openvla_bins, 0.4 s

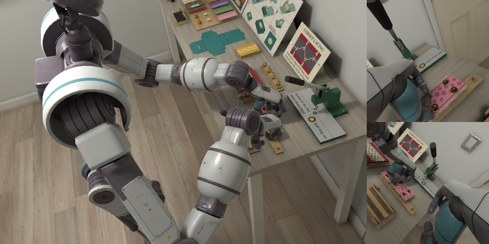R 302 73 1434, 17 67 72, 80 -52 29, 10, tips 24 36 133, 26 80 136, 8 55 93. L 365 -18 1656, 18 77 62, -98 13 13, 1, tips 24 -42 134, 27 -72 136, 9 -55 79. Base. Camera 1293, -17 -67 -72

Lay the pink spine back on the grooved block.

128 128 128 128 128 128 22 128 128 128 128 128 128 128 128 128 77 155 114 128 128 128 1 128 128 128 128 128 128 128 128 128 128 128 128
